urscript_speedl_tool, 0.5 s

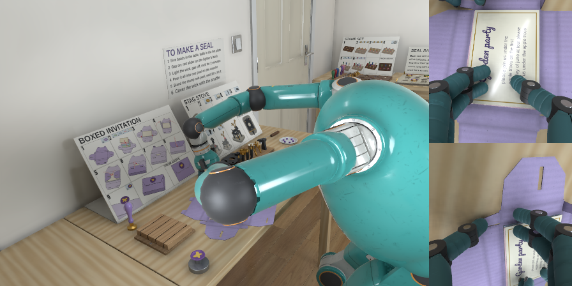R -28 583 1018, 29 95 -9, 92 -30 -25, 30, tips 0 -24 145, 12 23 146, -12 23 147. L -2 580 879, 4 82 57, 97 11 -23, 25, tips 0 21 145, 12 -20 146, -12 -23 147. Base. Camera 607, -3 37 93, 100 7 0

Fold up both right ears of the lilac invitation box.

speedl(in_tool([0.000, 0.002, 0.001, 0.01, 0.00, 0.00]), a=5) # right
rq_move(196) # right
set_thumb([0.000, 0.000, 0.000]) # right
set_index([0.000, 0.000, 0.000]) # right
set_middle([0.000, 0.000, 0.000]) # right
speedl(in_tool([0.000, 0.000, 0.000, 0.00, 0.00, 0.00]), a=5) # left
rq_move(198) # left
set_thumb([0.000, 0.000, 0.000]) # left
set_index([0.000, 0.000, 0.000]) # left
set_middle([0.000, 0.003, -0.002]) # left
set_base([0.000, 0.000, 0.000])
